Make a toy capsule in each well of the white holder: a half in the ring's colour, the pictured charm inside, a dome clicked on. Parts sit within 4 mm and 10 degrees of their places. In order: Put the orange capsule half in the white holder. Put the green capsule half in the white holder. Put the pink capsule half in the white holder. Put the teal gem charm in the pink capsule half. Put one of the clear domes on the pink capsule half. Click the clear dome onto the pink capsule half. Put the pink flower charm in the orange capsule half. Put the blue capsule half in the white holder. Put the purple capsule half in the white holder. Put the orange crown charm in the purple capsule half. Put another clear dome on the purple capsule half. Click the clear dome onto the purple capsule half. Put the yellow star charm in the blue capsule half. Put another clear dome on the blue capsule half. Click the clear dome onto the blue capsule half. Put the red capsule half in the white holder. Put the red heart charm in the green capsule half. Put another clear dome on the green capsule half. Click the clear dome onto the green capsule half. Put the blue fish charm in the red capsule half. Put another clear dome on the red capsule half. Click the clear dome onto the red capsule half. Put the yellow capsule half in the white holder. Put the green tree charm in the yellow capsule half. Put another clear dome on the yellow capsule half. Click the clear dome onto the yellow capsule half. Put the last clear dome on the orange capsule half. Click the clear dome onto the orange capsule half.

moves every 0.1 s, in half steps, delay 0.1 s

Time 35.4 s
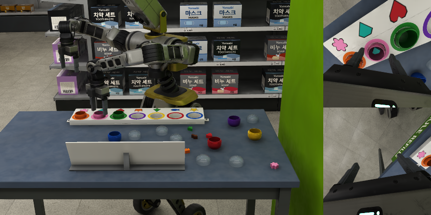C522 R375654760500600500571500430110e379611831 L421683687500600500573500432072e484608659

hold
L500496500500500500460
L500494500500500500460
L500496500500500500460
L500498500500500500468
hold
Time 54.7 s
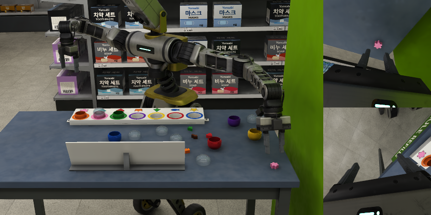C522 R375654760500600500571500430110e379610831 L592680577503594467599500510040e577626666

L500500498
hold
hold
L499514498
L499528496
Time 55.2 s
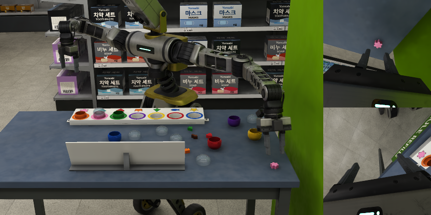C522 R375654760500600500571500430110e379610831 L592681576504594466599500511040e577626666

L501540496
L500546498
L500536500500498500500
L500522500
L500512500
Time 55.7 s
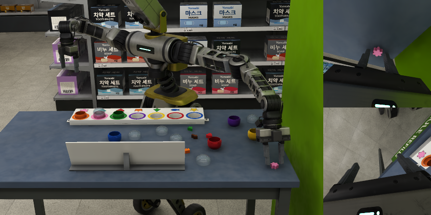C522 R375654760500600500571500430110e379610831 L592691575504594466599500512040e574625663

L500506500
hold
hold
L500500500500500500481
hold
hold
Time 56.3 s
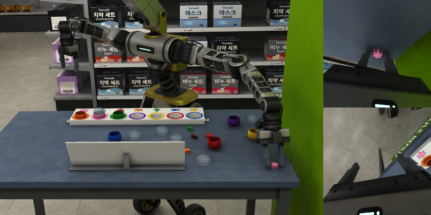C522 R375654760500600500571500430110e379610831 L592692575504594466599500512028e574625663

hold
L500496500
L500480500
L497462503500502500500
L483438510502508500500
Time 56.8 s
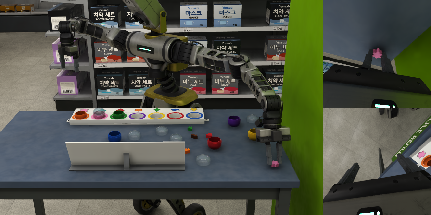C522 R375654760500600500571500430110e379610831 L592689575504594466599500512025e574625663

L469420517502512500500
Re500500498 L445428531500514500500e537516540
L425450545500516500500e538520545
L412470552500516500500e532522543
L404484554500516500500e524520535
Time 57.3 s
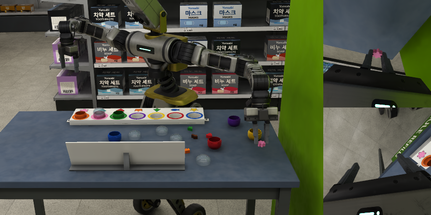C522 R375654760500600500571500430110e379610831 L579672584500594465600500499025e583629673

L403496556502518500500e517518529
L401502555502518500500
L399504555501516502500
L401506557504516501500
L401504557504518501500
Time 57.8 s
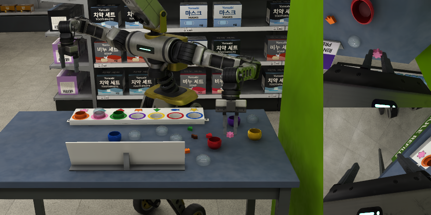C522 R375654760500600500571500430110e379610831 L553670598495594465599499485025e588633680

L401504557501518502500
L401504555501518502500e494500490
L403502556502516500500e488496481
L403502556502516500500e482488473
L403502556502518500500e479480468
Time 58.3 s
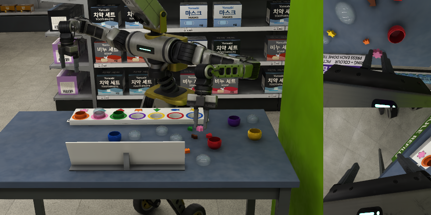C522 R375654760500600500571500430110e379610831 L526671614490594467595499469025e587632678

L404502554502518500500e473478462
L404500554500516500500
L404500554500516502500
L404500554501516502500
L404500554502516500500
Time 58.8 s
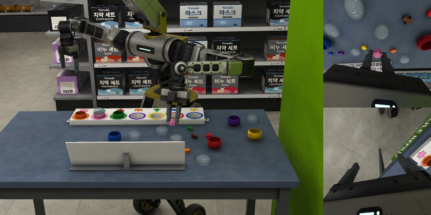C522 R375654760500600500571500430110e379610831 L500671629485594469589499455025e578626667

L404500554500516500500
L406500554500516502500e422462451
L406500554500518500500
L406498552500518500500
L404500554502516500500
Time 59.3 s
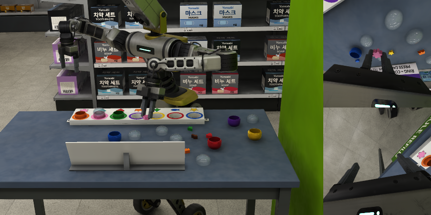C522 R375654760500600500571500430110e379611831 L473671644481594472581499441025e558616653

L404500554501516502500
L404500554500516502500
L406500554500516500500e394476487
L406500554500516500500e391480497
L406500554500516502500e396488504
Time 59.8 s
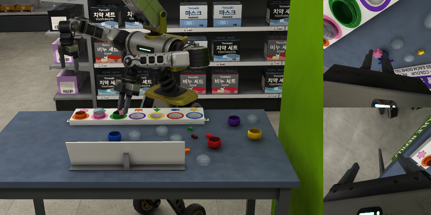C522 R375653760500600500571500430110e379610831 L447671659477594475571499430025e529609646

L404500554501516502500e400494512
L404498554500518502500e400496520
L406500554500518500500e402500527
L406500554500516500500e407502532
L406500552500516502500e412504537
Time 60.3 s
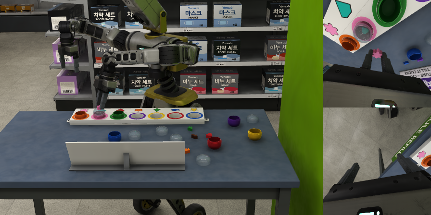C522 R375654760500600500571500430110e379610831 L421671674473594480559499419025e501607651

L406504552500516502500
L411512549500516500500
L437522536500512500500
L466532520500508502500
L486526505
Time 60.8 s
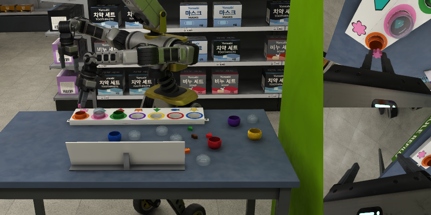C522 R375654760500600500571500430110e379610831 L399675687471594483548499412025e479611662

L496514499
hold
L500502500
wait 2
L502510500
L502518500
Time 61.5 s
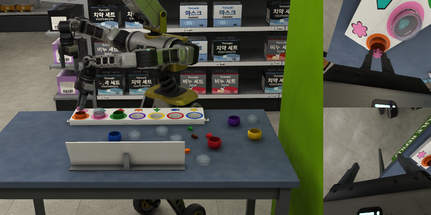C522 R375654760500600500571500430110e379610831 L398678687470594483547499412025e477614663

L502518500
L500514500
L500510500
L500504500500502500512
L500502500
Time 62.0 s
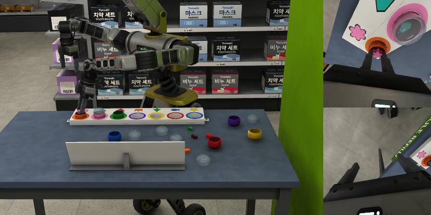C522 R375654760500600500571500430110e379610831 L398682688470594483547499412025e477616662

hold
hold
L500500500502498499500
L500500498508498485500e489498510
L500500498513500472500
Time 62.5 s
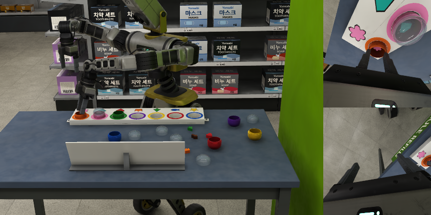C522 R375654760500600500571500430110e379610831 L398682688470594484547500412037e477616662

L500500500516500469500
L500500502518500470500
L500498502515500475500
L500500500509500482521
L500500500504500491500
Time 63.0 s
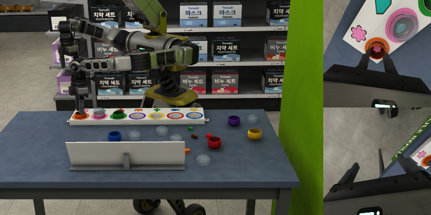C522 R375654760500600500571500430110e379610831 L399682687496600498547500412037e470619669

hold
hold
L500500500500500500514
hold
hold
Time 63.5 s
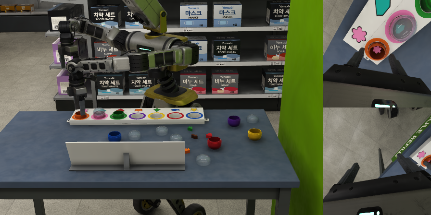C522 R375654760500600500571500430110e379610831 L399682687501600500547500412072e468620671

hold
L506490491
L516480477
L534484449
L550494424500496500500e558486449
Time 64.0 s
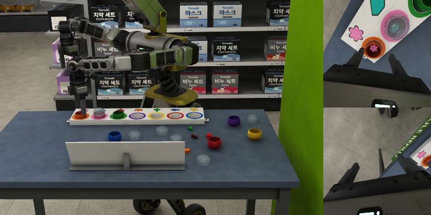C522 R375654760500600500571500430110e379610831 L401679684500600500547500412072e470619669

L560498410500494500500
L563500409500496500500
L563500409500496500500
L563500409500494500500
L560500410e561496470
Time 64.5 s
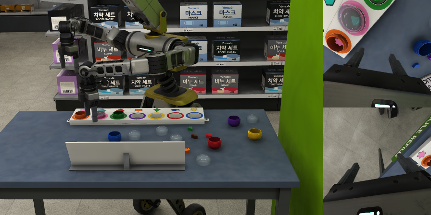C522 R375654760500600500571500430110e379610831 L417679659500600500551500414072e487617655

L556502417500496498500
L543504437
L526508461500498500500
L511504482
L503500495
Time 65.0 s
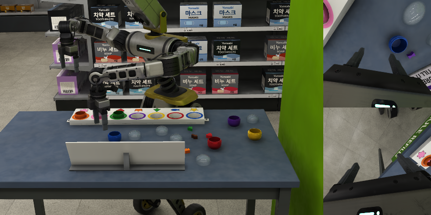C522 R375654760500600500571500430110e379610831 L429680642500600501553501415072e500618649

hold
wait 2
B499500495
B499500486
B500500476
R500500502 L498500501 B500500467
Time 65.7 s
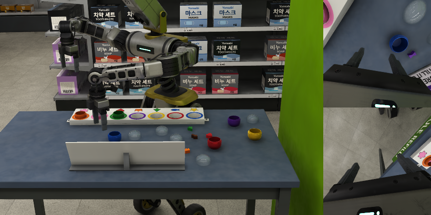C522 R375654762500600500570500428110e381610833 L427680643500600500552500414072e498618649

B500500458
L500500502 B500500450
R500500502 B500500443
B500500436
B500500431
